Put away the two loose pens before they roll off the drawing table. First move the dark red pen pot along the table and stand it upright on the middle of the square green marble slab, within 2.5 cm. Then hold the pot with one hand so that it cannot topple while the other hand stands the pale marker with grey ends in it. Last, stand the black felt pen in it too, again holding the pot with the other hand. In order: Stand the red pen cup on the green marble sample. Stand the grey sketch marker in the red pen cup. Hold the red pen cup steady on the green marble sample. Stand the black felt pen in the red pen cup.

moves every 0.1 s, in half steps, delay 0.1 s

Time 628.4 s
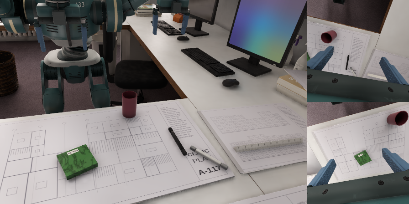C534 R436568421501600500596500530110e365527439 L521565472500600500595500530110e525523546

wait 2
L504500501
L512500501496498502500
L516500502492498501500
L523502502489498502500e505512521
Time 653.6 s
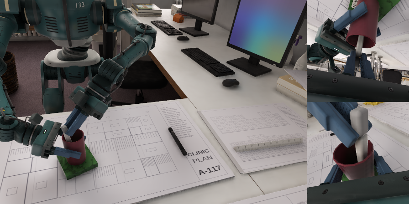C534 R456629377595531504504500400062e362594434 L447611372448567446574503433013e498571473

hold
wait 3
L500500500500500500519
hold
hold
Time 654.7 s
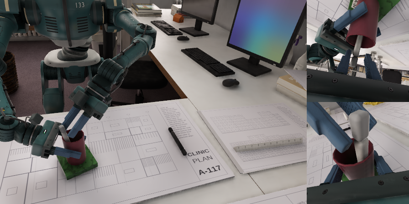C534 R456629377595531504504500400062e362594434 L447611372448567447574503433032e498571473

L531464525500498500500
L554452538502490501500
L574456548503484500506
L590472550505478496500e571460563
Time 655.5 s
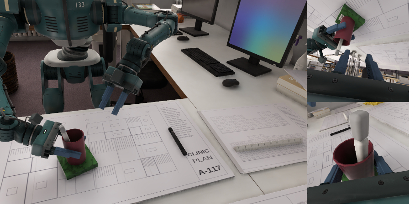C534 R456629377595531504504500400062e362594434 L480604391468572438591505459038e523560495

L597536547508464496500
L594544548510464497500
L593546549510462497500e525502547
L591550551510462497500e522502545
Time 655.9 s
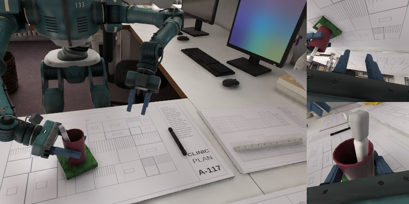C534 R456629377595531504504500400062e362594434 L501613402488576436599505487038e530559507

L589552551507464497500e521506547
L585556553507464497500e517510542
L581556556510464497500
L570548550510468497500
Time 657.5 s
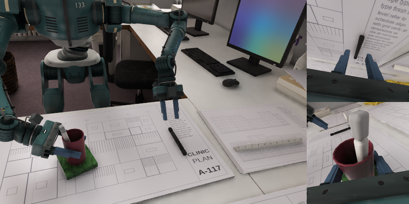C534 R456629377595531504504500400062e362594434 L530633422518582445595500531038e535564521

L498500499
hold
hold
L506514492500498500500
L509528484500496500500
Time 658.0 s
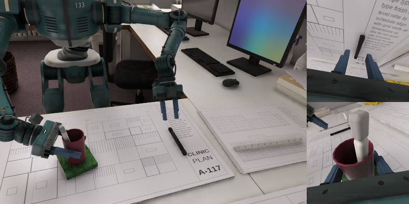C534 R456629377595531504504500400062e362594434 L530633422518582445595500531038e535565520

L508540481
L507542483500498500500e491510471
L505536489
L502526494
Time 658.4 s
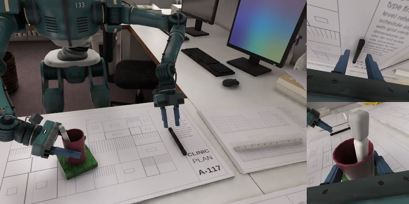C534 R456629377595531504504500400062e362594434 L531640418519582446594500533038e534567515

L501514498
L501504498
hold
hold
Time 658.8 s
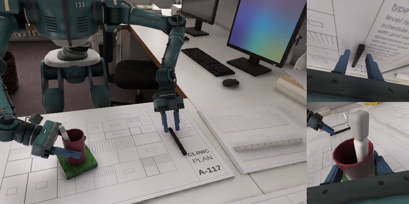C534 R456629377595531504504500400062e362594434 L532644417519582446594500534038e533568514

hold
L500504500
L500508500
L500510500
L500508500
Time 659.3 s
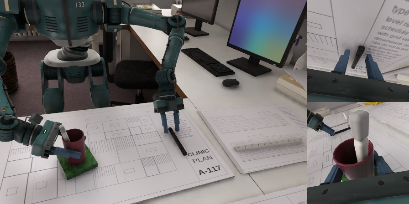C534 R456629377595531504504500400062e362594434 L532645417519582446594500534038e533569513

L500508500
L500508500
L500510500
L500500500
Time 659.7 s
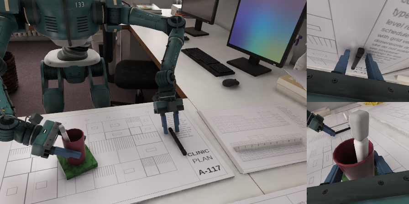C534 R456629377595531504504500400062e362593434 L532646417519582445594500534038e533569513

hold
hold
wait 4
L500498500500500500462
hold
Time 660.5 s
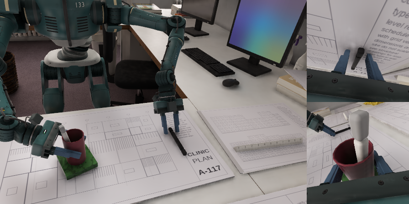C534 R456629377595531504504500400062e362594434 L532646417519582446594500534038e533569513

hold
hold
hold
hold
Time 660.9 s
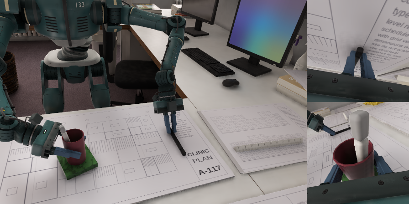C534 R456629377595531504504500400062e362594434 L532646417519582446594500534013e533569513

hold
hold
L496476499502496504500
L488452499503492510500
L475442497506486516500
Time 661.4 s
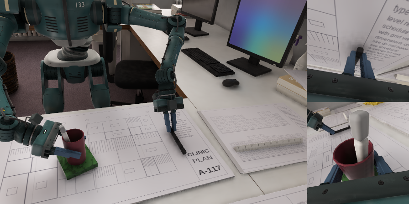C534 R456629377595531504504500400062e362594434 L531642417519583447593502536013e533568514

L464444496510480524500
L456452496512478528500
L455462495509476529500
L453468493509476529500
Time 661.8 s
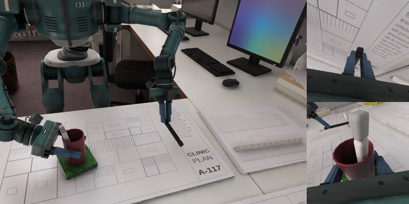C534 R456629377595531504504500400062e362594434 L523631417510589455586516549013e533564512

L450470494512476528500e489484475
L449470493512478528500e489484477
L450472491509478529500e489488477
L449472488509476529500
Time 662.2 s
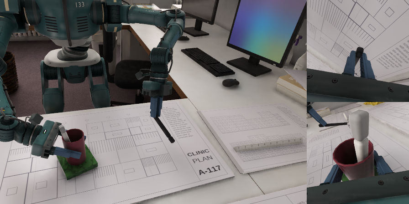C534 R456629377595530504504500400062e362593434 L512624415498593462571528565013e530561508

L445470488509476529500
L446470486510476527500
L446470486510476527500
L446470483509476529500
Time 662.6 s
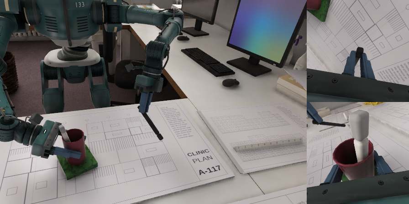C534 R456629377595531504504500400062e362593434 L500618412484593468550536579013e528560502

L444468482509478529500
L445466480511478530500
L446466479509476529500
L446466476509476529500e481492474
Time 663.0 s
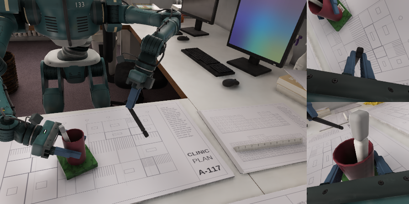C534 R456629377595531504504500400062e362593434 L488610408469590470527538588013e524559497

L445464473509476529500
L447462472510476527500
L449462471510478527500
L451462469509478529500
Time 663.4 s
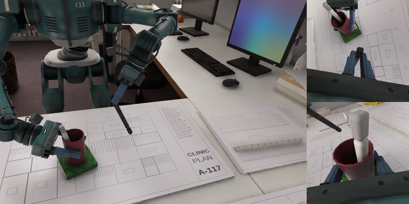C534 R456629377595531504504500400062e362594434 L476602402456585470503535594013e520558491

L450462467509476529500
L451462465509476529500
L454460465509476529500e476494475
L455460463509476529500e474492474
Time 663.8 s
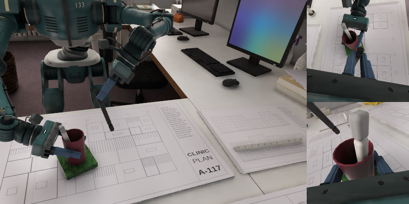C534 R456629377595530504504500400062e362594434 L466594395444576467480526594013e515559485

L458460460509476529500
L460464459509476529500
L463468459510478527500
L468472462509480526500
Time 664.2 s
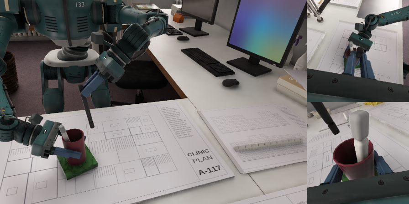C534 R456629377595531504504500400062e362593434 L457585386435566462459512590013e509558480

L475480467506482522500
L483492476504486515500
L487502483503490510500
L494506491
